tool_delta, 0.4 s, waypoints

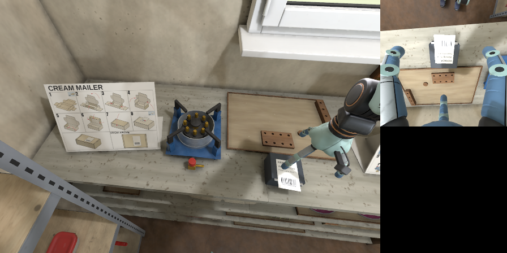R 368 510 256, 0 100 0, -77 0 64, 142, tips 0 -87 144, 75 44 144, -74 43 144. Base. Camera 1545, 0 81 59, 100 0 0

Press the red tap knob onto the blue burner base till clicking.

R501499497500500500500t500500500i501500500m500500500
